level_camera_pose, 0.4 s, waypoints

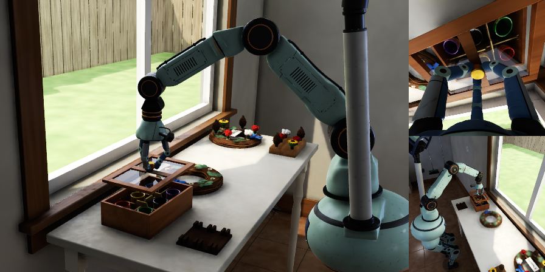R -142 545 1415, 0 100 1, -98 0 -22, 18, tips 0 -16 146, 15 10 146, -15 9 146. Base. Camera 716, 1 30 95, 100 -4 0
R464636604500600501402500478018t500500500i500500500m500500500 B500500500

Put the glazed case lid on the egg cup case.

R463639602499600500402499478028t500530479i462477465m538478465
